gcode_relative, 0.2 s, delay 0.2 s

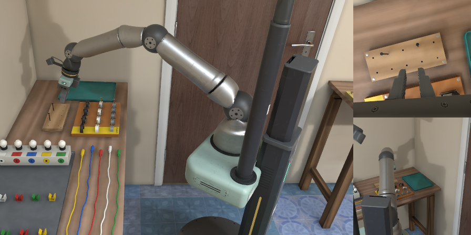R 754 161 96, 24 14 -96, 46 -89 -1, 20. Base. Camera -283 1067 866, 40 -75 -53, -85 -52 8

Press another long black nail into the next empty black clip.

G91 G1 X12.9 Y3.3 Z-9.4 A0.3 B-0.9 C-1.4 S20.2
